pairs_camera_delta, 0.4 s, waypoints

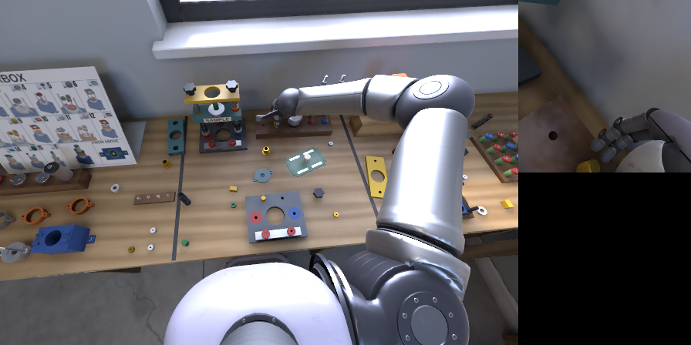R 61 -186 726, 0 45 89, -10 -89 45, 28, tips 13 19 105, 20 60 106, 5 60 106, -8 33 55. Base. Head -6 63. Camera 615, 0 -45 -89

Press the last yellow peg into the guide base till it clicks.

position x=+0 y=+2 z=+4 rotation rx=+0.1 ry=+0.0 rz=+0.0 grip=-7 thumb thumb_x=+0 thumb_y=+6 thumb_z=+0 index index_x=+0 index_y=-7 index_z=+0 middle middle_x=+0 middle_y=-6 middle_z=+0 | base forward=+0 left=+0 turn_left=+0.0 | head pan=+0.1 tilt=-0.2
